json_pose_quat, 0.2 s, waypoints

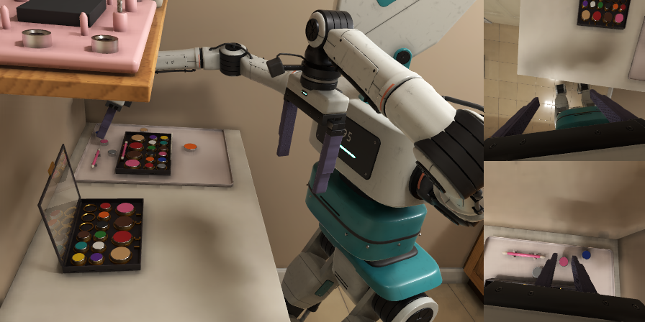R 572 -645 52, 37 -12 -92, -32 -95 0, 36. L 291 64 293, 0 0 -100, 0 -100 0, 128. Base. Camera 713 643 683, -40 -78 -49, -91 40 11
{"right": {"position": [0.572, -0.645, 0.052], "rotation": [0.031, 0.967, -0.159, 0.195], "gripper": 0.036}, "left": {"position": [0.291, 0.064, 0.293], "rotation": [0.000, 1.000, 0.000, 0.000], "gripper": 0.128}, "base": [0.000, 0.000, 0.000]}

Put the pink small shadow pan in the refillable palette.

{"right": {"position": [0.572, -0.645, 0.044]}}
